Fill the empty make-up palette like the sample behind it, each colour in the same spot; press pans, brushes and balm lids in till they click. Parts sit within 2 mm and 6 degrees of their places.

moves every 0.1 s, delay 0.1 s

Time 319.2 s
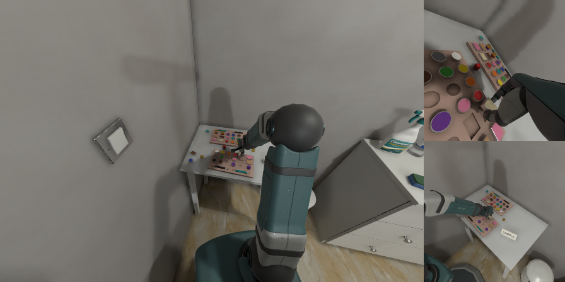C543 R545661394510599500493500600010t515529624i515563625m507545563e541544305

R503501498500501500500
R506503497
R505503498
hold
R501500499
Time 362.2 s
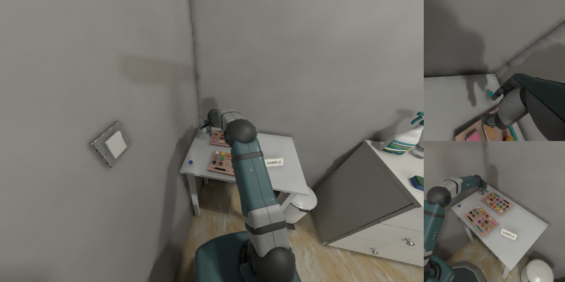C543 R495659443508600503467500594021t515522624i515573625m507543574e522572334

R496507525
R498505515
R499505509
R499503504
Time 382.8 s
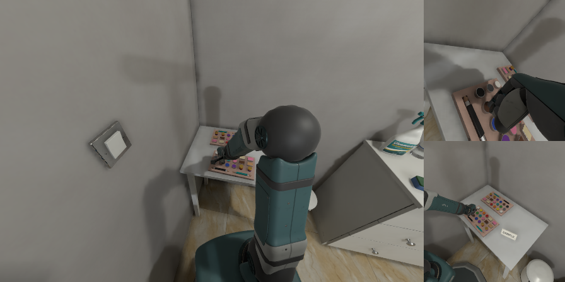C543 R514662378500600500482500598000t521544580i517551625m507543575e532540296

R501522500i500498500
R501522498
hold
Ri499506502
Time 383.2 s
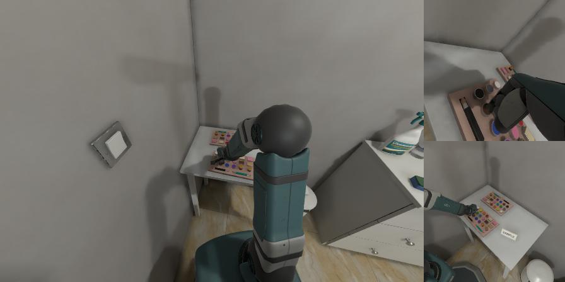C543 R513664381499600503482497598000t521544580i518543623m507543575e532542300

Ri499507502
R502518495i499508503
R501505495i498509503
R498492496
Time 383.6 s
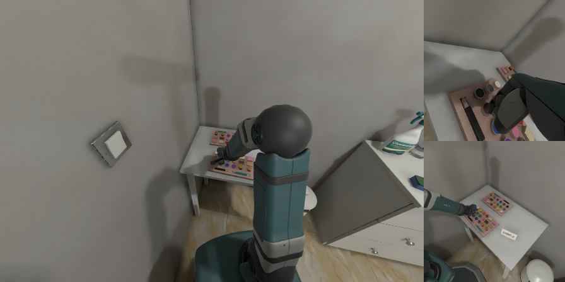C543 R513664380499600502482498598000t521543580i518545623m507543575e532542300

R483491502499496500500i499506502
R470494508500493500500i500501500
R477503507i500497499
R491509503500498500500
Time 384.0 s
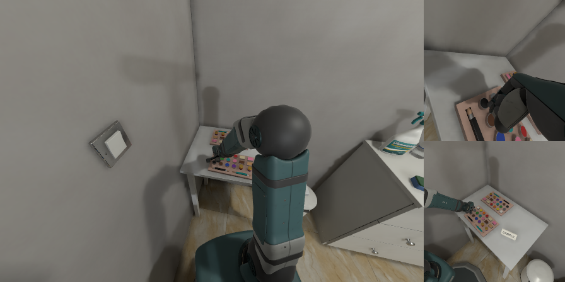C543 R506661381500600500476500597000t521544580i517551625m507543575e530541298

R498516499i500498499
R499522499i500498500
R500522497i500498500
R500521494i500501501
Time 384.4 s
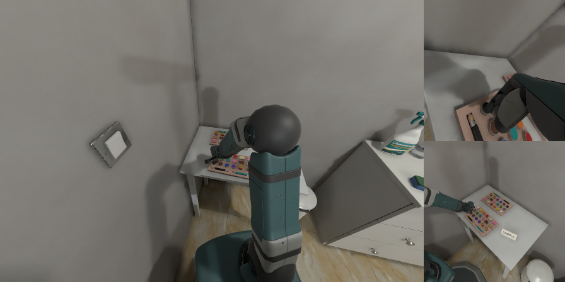C543 R504664383499600503475497597000t521544580i518544623m507543575e528543302

R500521493
Ri499504502
R500518494
R500505494i499505502
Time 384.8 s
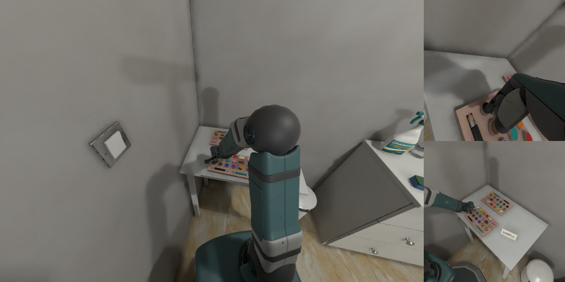C543 R504664383499600503476497597000t521544580i518543623m507543575e528543302

R500493498
R504491515499501499500i499505502
R509493531500503500500i500502501
R508503525i500501500
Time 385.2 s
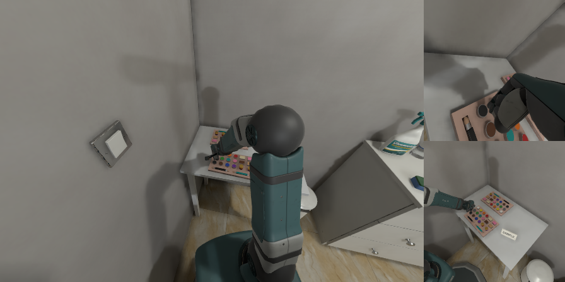C543 R505661386500600500476500597000t521544580i517549625m507543575e529542301

R504509510500501500500i500499500
R501517501
R501522500i500499500
R501523497i500500501
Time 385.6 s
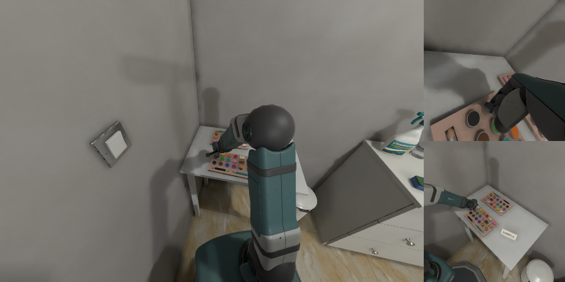C543 R506664392500600502478498598000t521544580i518544623m507543575e529546307

Ri499504502
Ri499507503
Ri498508503
R502519493i498509503
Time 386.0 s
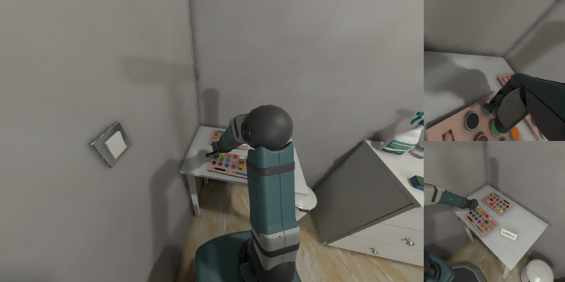C543 R506664392499600503479497598000t521544580i518542622m507543575e528546308

R502506494i499508503
R503493499i498510503
R506490516499502499500i499507502
R510493531500503500500i499503501
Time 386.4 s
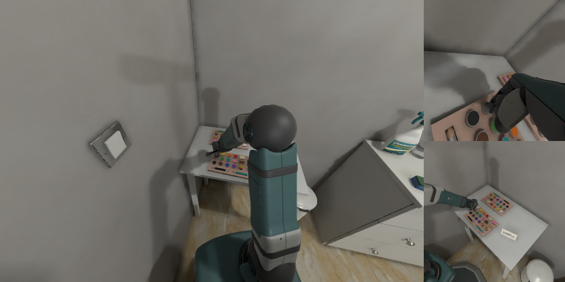C543 R507662391500600500479500598000t521544580i517549625m507543575e529545305

R508503525i500499500
R504510511500501500500
R502517501
R501523499
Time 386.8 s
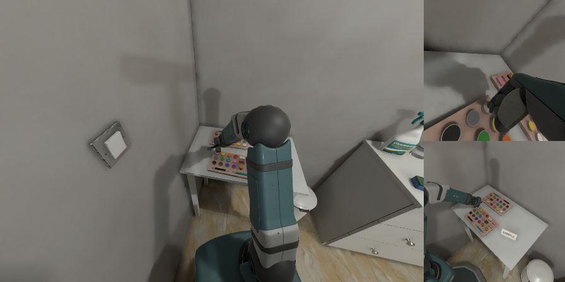C543 R509663400500600500482500598000t521544580i517547624m507543575e530548311

R501524497
Ri499504501
Ri499505502
hold
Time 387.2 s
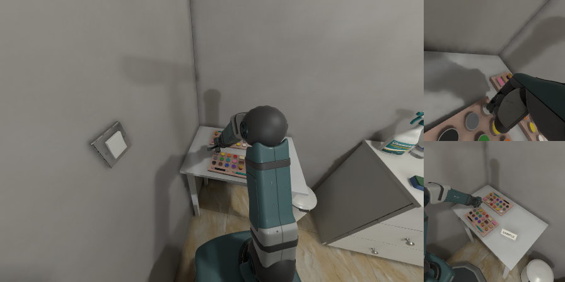C543 R508664402499600503482497598000t521544580i518543622m507543575e529549313

R502520493
R501506493i499508503
R504493493497500499500i499509503
R520491493499503499500i499507502
